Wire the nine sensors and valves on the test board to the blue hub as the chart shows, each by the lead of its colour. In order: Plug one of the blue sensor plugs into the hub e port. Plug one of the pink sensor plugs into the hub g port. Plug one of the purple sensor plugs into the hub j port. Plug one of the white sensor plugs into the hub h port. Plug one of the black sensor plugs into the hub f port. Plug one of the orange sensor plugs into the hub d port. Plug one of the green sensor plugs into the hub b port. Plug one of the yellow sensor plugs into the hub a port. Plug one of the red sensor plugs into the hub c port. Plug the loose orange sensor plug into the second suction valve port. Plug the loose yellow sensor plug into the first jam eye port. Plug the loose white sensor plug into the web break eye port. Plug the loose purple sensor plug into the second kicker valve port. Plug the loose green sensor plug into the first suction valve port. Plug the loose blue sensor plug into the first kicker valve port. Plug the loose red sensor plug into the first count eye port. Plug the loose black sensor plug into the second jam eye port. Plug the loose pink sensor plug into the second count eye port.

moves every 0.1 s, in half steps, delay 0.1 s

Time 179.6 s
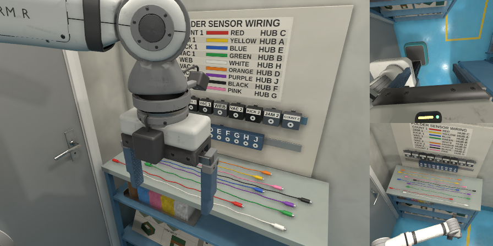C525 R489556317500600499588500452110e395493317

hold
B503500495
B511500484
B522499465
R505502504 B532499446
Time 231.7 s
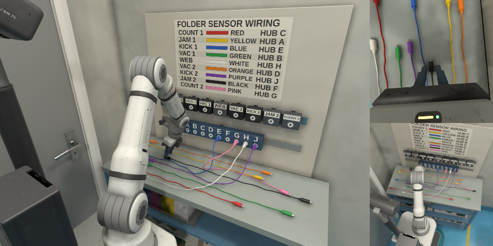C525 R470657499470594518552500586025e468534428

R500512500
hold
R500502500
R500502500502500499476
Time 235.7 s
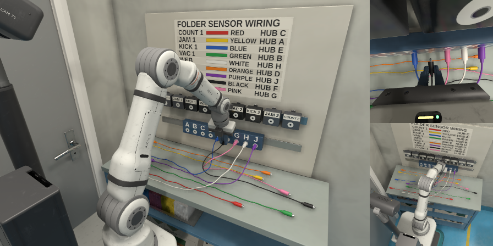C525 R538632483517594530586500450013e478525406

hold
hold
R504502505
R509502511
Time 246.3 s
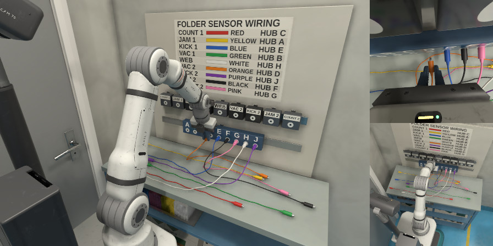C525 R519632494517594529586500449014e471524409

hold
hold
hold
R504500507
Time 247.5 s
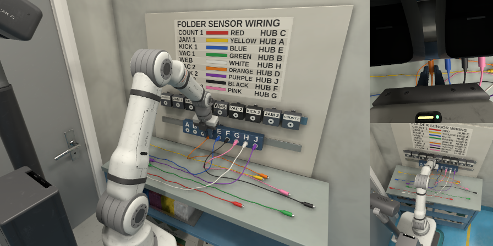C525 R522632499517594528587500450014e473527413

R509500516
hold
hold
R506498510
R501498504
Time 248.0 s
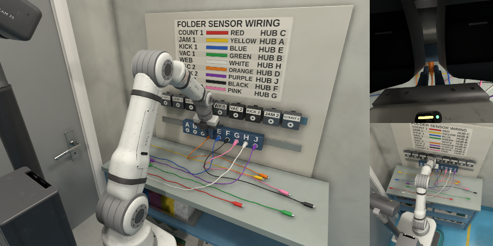C525 R522632499516595527587500450014e474527414

R500498500
R497498497
hold
hold
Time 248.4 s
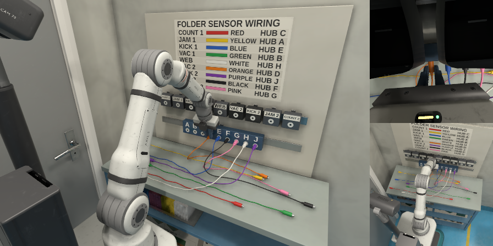C525 R522632499517594529587500450014e473527413

R497498497500500500511
hold
hold
hold
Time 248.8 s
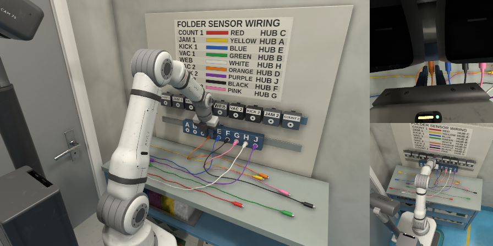C525 R522632499517594529587500450023e473526413

R499498498
R495490494500498500500
R488480489500496500500
R473468481500486500500
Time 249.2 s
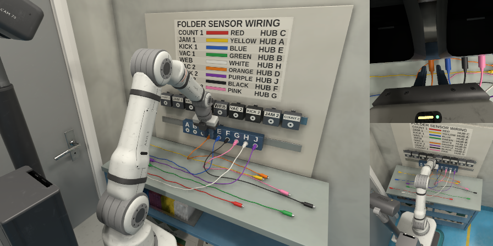C525 R522631498517594529587500450025e473526412

R459462470500476500500
R444464458500468500500
R434472453500462500500
R427482451500460500500
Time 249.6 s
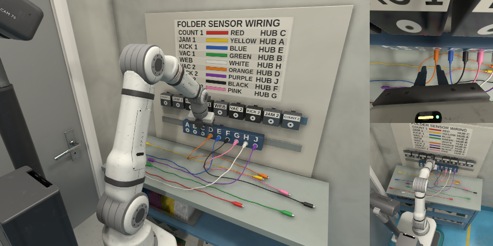C525 R514624493512594532593500464025e468521403

R425488451500460500500
R425494451500460500500
R425498451500460500500
R423504452498460501500
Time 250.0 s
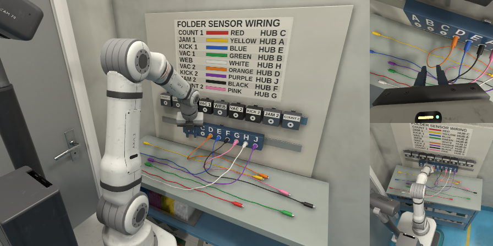C525 R499621482503594534600499492025e460517392

R421508456498458501500
R419514463498458501500
R420522471501460502500
R419530482501460502500
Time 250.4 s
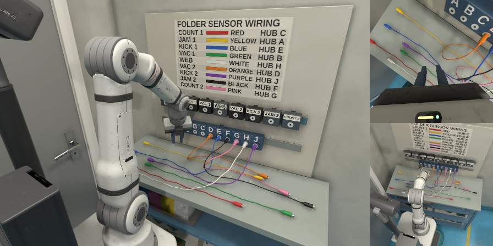C525 R482623473493594533598500521025e455515383

R421538493500460500500
R427544507500460500500
R430550517498460501500
R437554527500460500500
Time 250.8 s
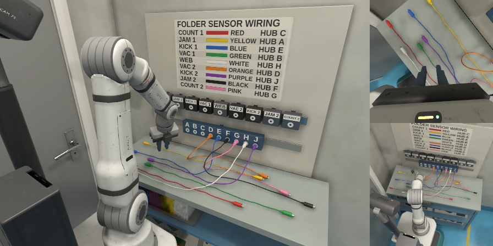C525 R466630471484594530588499548025e454516385

R443556535501460502500
R451558538501460502500
R457556542500460500500
R464550541500466500500
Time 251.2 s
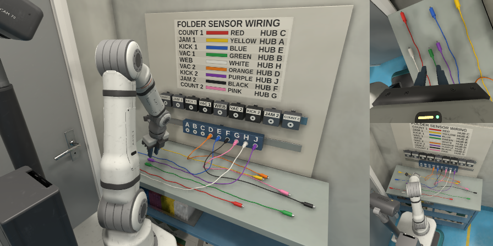C525 R454642477476594524570500571025e456519400

R472542534501472502500
R482528523501480502500
R489516515500488500500
R495506507
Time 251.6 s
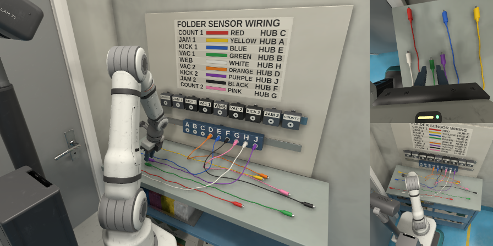C525 R448651484471594518553500585025e456524414

hold
hold
hold
hold
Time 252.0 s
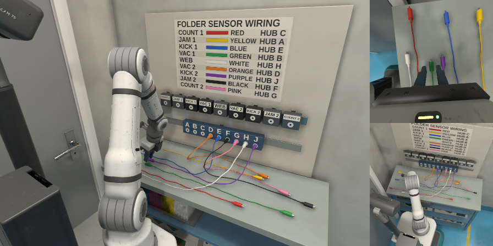C525 R447652485471594517552500586025e456525416

R500508500
R500516500500498500500
R500530500
R503538500
R502536499
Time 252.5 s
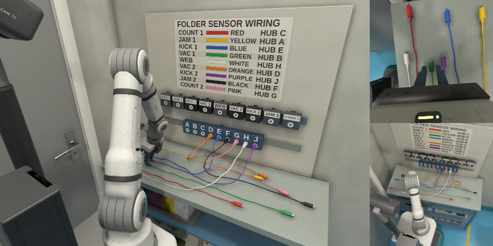C525 R447655485471594517551500586025e457526418

R500524500
R500512500
hold
hold
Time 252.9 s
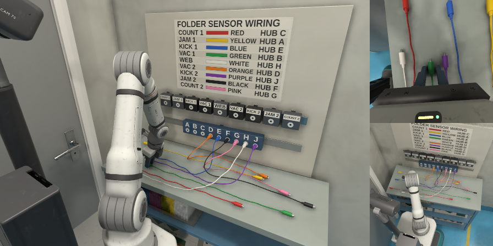C525 R448661485471594517551500586025e458529423

R500498500500500500476
hold
hold
hold
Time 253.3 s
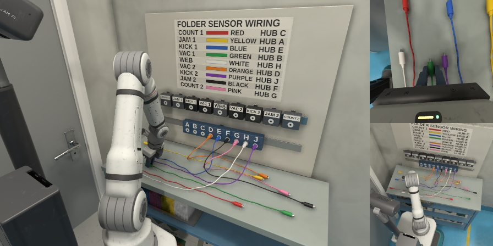C525 R448661485471594517551500586015e458529423

hold
hold
R500490500501502502500
R503480500501504502500
R507466499500512500500
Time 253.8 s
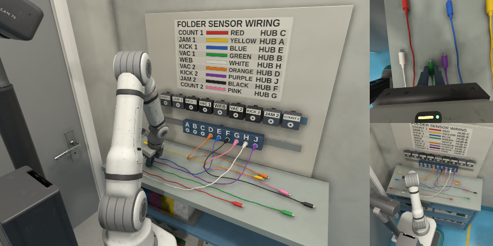C525 R448660485470594517551500586014e458528422

R513456502499522498500
R519450504500530500500
R525452505500534500500
R531456505500538500500
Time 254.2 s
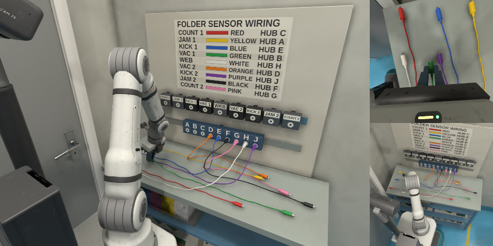C525 R450652486473594522563500578014e457525415

R536458506500538500500
R539460506500538500500
R542464506500538500500
R543468508499538498500
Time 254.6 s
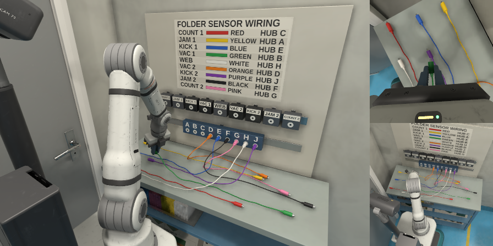C525 R457643487480594528582500558014e457521407

R548470507499538498500
R549472508500538500500
R549474508500540500500
R549474508500540500500
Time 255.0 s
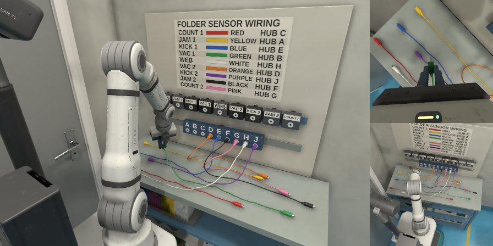C525 R467637489488594532594500534014e457520402

R550476510500538500500
R552480511500538500500
R553482513500538500500
R551484514500538500500
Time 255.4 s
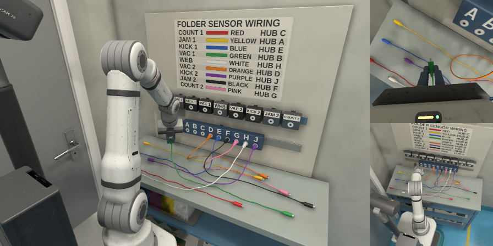C525 R477632491498594534600500506014e458519400

R551486517500538500500
R551492523500540500500
R548496525499540498500
R546500529499538498500
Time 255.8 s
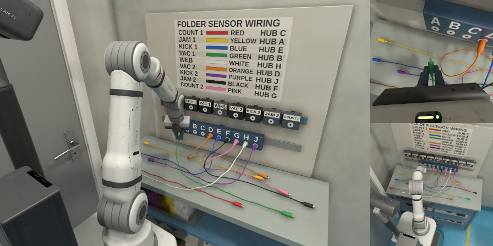C525 R488629495507594534598501479014e460520403

R543504532500536500500
R538510533500530500500
R531512531500522500500
R522510523500514500500
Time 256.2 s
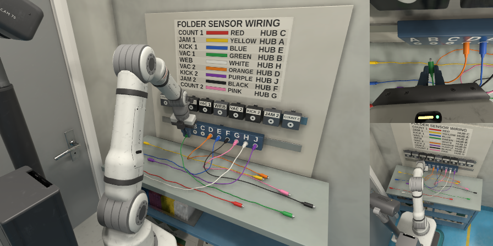C525 R497630501515594530589500455014e463523410

R513506515
R506502508
hold
hold
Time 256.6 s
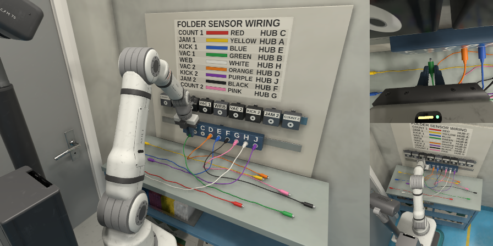C525 R500632505517594529586500449014e465525414

hold
hold
R502502506
R507504512
R510502515
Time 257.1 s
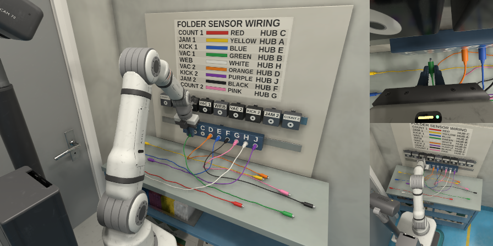C525 R500632506517594529586500450014e465525414

R510500515
R509498516
R510500518
R509500516500498500500
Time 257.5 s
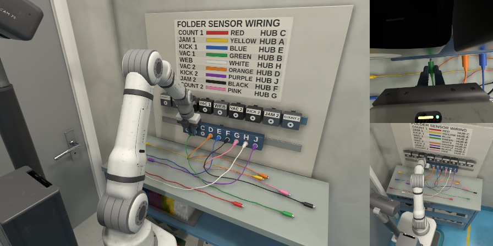C525 R502632509517594529586500449014e466527417

R510500518
R511500519
R511500522
hold
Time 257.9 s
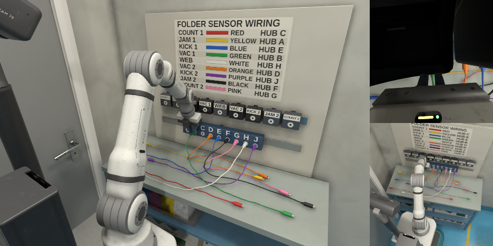C525 R503632510516595527587500450014e467528419

hold
R503500510
R501500504
R497500500
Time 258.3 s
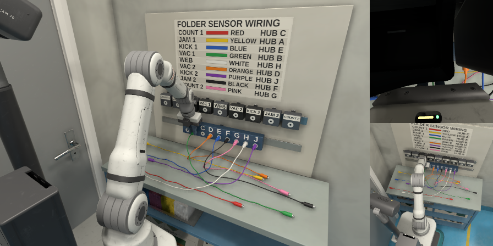C525 R503632511516595528587500450014e467528419

R497500497
R496500495
hold
hold
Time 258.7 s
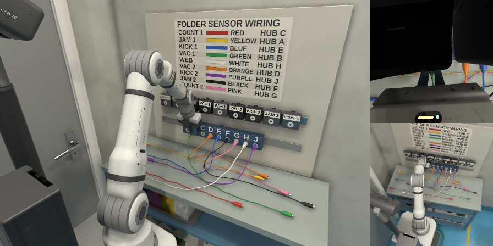C525 R503633511517594530587500450014e467528418

R496498495498500501511
hold
hold
hold
hold
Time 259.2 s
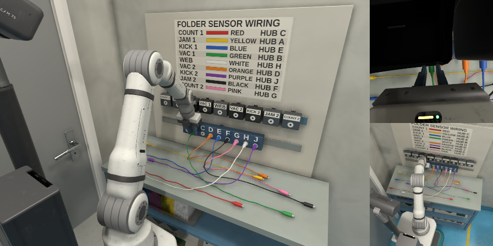C525 R503632510517594529587500450025e467528418

hold
R497496497
R493488495500498500500
R481476487500492500500
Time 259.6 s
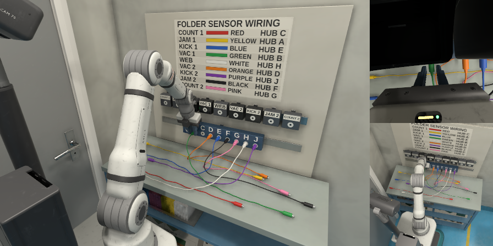C525 R503632510517594529587500450025e467527418

R464464476500484500500
R445460466500476500500
R430466457500468497500
R420476452500464497500
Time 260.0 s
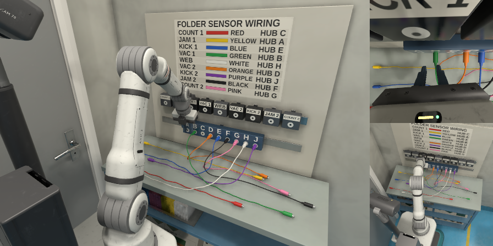C525 R496626505514594531591500459025e463523411

R415484452500462500500
R413490450500462500500
R413496453499462498500
R410502458499462498500
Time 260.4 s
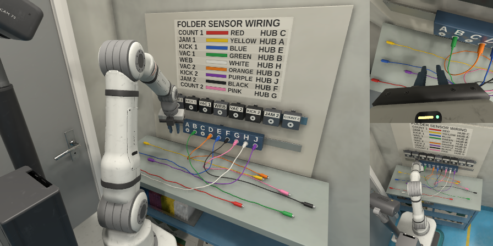C525 R479622495506594534599499485025e456518398

R408508468500462500500
R409518485500462500500
R413526505500462500500
R422534529500462500500
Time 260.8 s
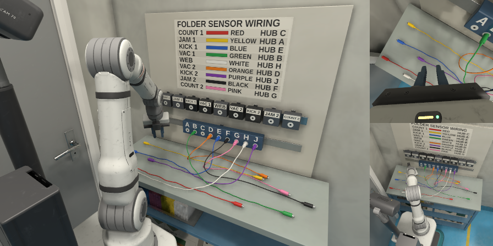C525 R460624488498594534599497512025e452517391

R433540548500462500500
R445544565500462500500
R457544576500462500500
R469544581502462499500
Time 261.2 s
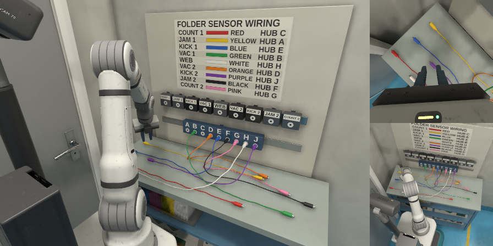C525 R446632497490594532592497539025e451520404

R476542583503462500500
R480542585503462500500
R486542585503462500500
R490540584502464499500
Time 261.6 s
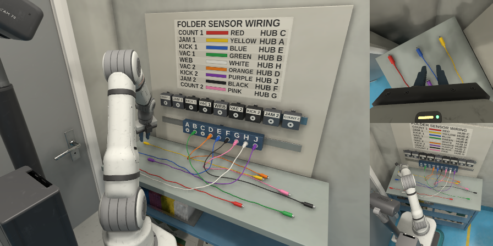C525 R440641514482594529578496562025e450529423

R492538580502466499500
R494532570503468500500
R497526558503474500500
R499518543503482500500
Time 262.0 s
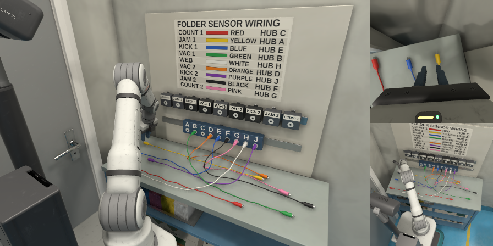C525 R438649531475594524560495580025e451541439

R498512525502490499500
R499504511500494500500
R498500504
hold
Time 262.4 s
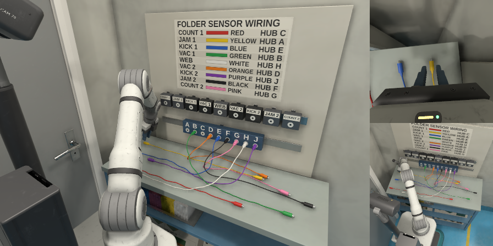C525 R437652537473594522552495585025e452546445

hold
hold
hold
R500508500
R501516502
